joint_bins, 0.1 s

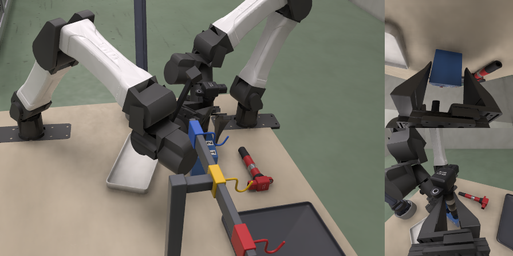R joints 40 38 70 75 19 88, 275 110 205, -62 71 -33, 76 65 -2, 21. L joints 68 -22 143 42 122 59, 194 131 40, 59 -2 -81, 6 100 2, 75. Camera 980 -92 685, -78 20 -59, 19 98 7

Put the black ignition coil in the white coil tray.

128 128 128 128 128 128 37 131 126 125 135 128 130 254
